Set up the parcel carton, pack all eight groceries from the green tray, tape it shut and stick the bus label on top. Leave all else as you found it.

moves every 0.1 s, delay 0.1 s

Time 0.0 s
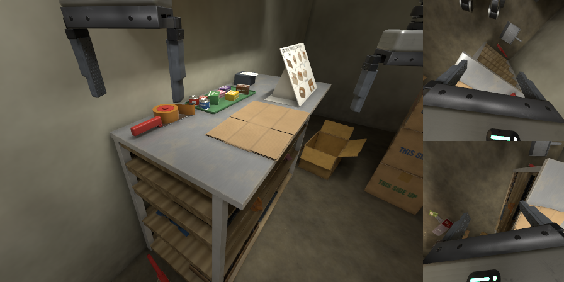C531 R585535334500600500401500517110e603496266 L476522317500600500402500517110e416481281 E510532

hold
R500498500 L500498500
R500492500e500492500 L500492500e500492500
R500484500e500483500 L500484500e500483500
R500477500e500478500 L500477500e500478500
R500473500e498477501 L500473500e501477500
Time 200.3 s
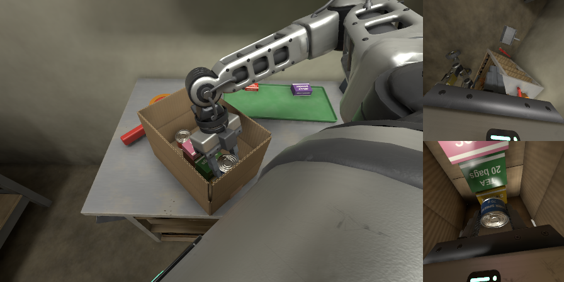C553 R513609311525593474571500570054e565534344 L379564237494597525478474594000e398534157 E457553

R502515498
R501508500
R500505500
hold
hold
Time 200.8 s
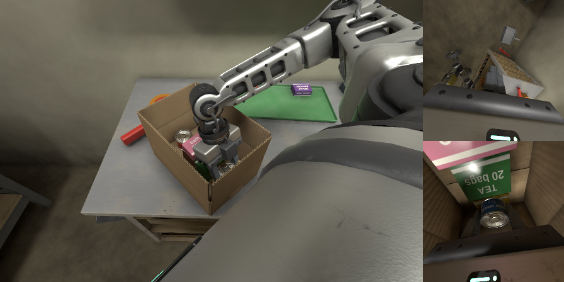C553 R513616310525593474571500570054e564538343 L379564237494597525478474594000e398534157 E457553

R500501500500500500515
hold
hold
hold
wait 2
R499489501
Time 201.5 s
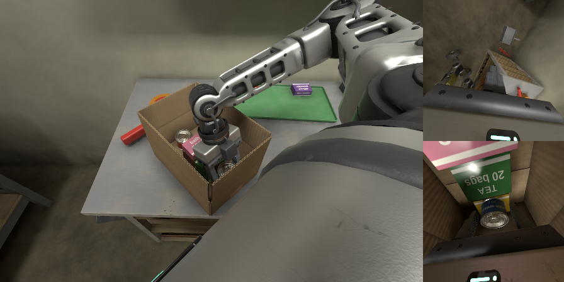C553 R513616310525593474571500570069e564538344 L379564237494597525478474594000e398534157 E457553

R499477501
R498462502
R497449503
R497442503
R498442503500500500504
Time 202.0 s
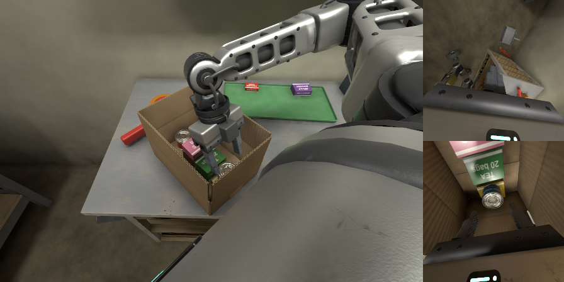C553 R512597311525594475571500570069e567532343 L379564237494597525478474594000e398534157 E457553

R499445507500501500500e505479497
R501450514501503501500 Le500499500
R506465528504506503500
R512482541507509505500
R515494548508511506500
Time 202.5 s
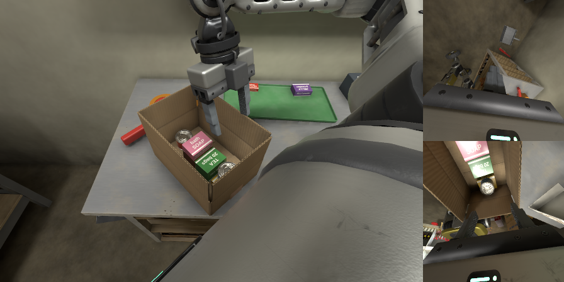C553 R514572320519596478576500565073e573523341 L379565237494597525478474594000e398534157 E457553

R516499551509511507500
R516501552510511506500
R516502552510512506500
R516505552511512505500
R517508552511512505500
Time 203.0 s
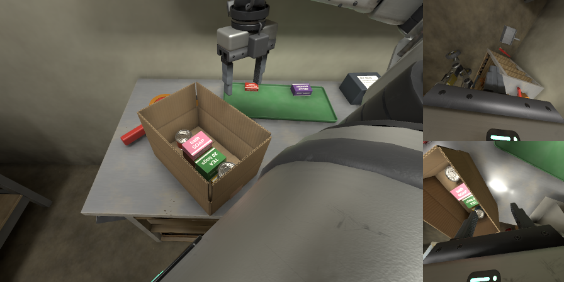C553 R522572348504600492588501547073e588526332 L379565237494597525478474594000e398534157 E457553

R516511552511512505500
R516514552512511504500
R516518553512511503500
R516521553512512503500
R516525552512512503500
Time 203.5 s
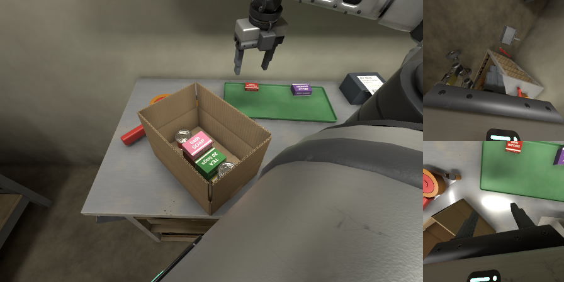C553 R531579376496599512596500527073e592528328 L379565237494597525478474594000e398534157 E457553

R516528552513512502500
R516531553513512501500
R516533552513511501500
R515536552513511501500
R515538549512511500500e478506517
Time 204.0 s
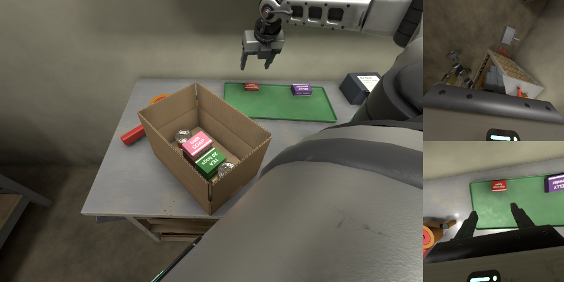C553 R540595405498594534600500505073e588529331 L379565237494597525478474594000e398534157 E457553

R511531538509509500500e477505516
R507520526507506500500
R503511512
hold
R499500501
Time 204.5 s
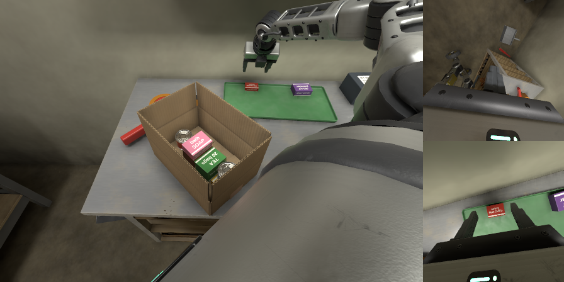C553 R544607419503589545600500493073e579532338 L379564237494597525478474594000e398534157 E457553

hold
R499501500
R499508499
R500516499
R500520499500501500500
R500521499
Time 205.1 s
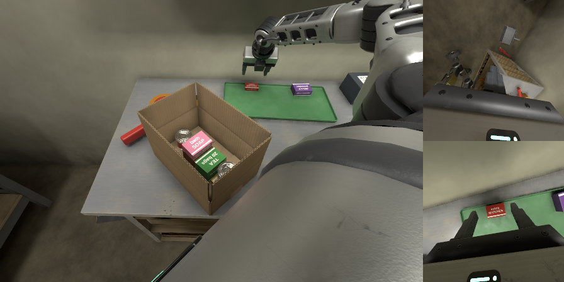C553 R544612419503589545600500493073e578533338 L379564237494597525478474594000e398534157 E457553

R500522499
R500522500
R500521500
R500519500
R500515500
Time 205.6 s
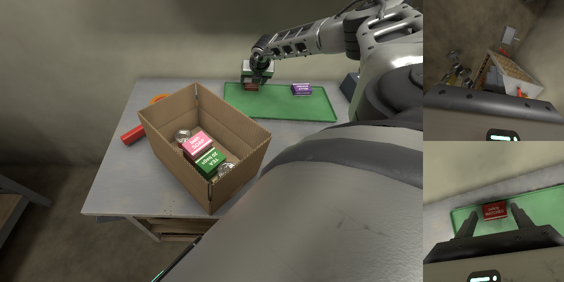C553 R544624419503589545600500492073e573537340 L379564237494597525478474594000e398534157 E457553

R500510500
R500505500
hold
hold
R500500500500500500460
R500500500500500500460
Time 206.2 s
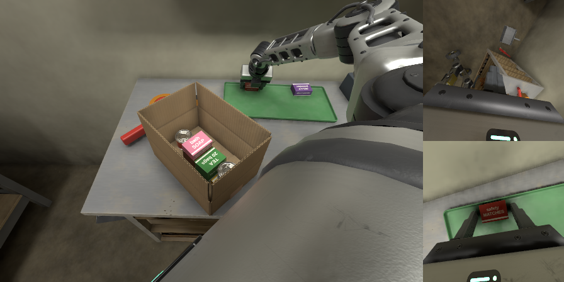C553 R544627419503589545600500492073e571539341 L379564237494597525478474594000e398534157 E457553

R500500500500500500460
R500500500500500500490
R500500500500500500490
R500500500500500500490
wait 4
R500491500
R500480500
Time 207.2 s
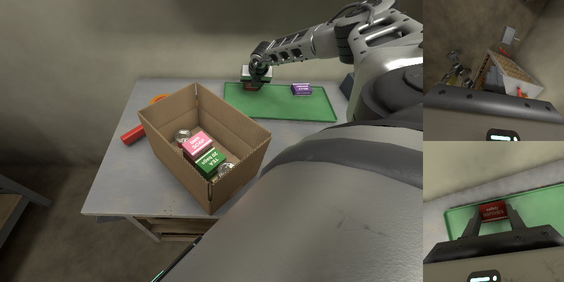C553 R544627419503589545600500492053e571539341 L379564237494597525478474594000e398534157 E457553

R499465498
R496453494500498500500
R488444485500495500500
R479442475500492500500
R473446468500490500500
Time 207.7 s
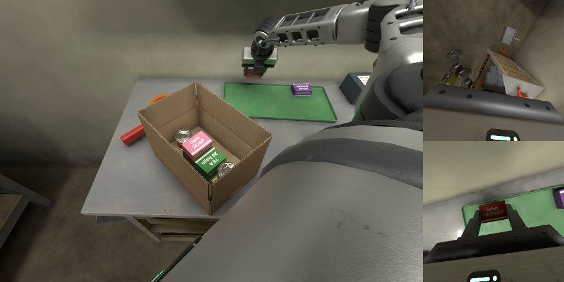C553 R541607416502589546600500496053e581532336 L379564237494597525478474594000e398534157 E457553

R471453465499489500500
R471459464499488500500
R470464464499488500500
R470470463499488500500
R469474463500488500500
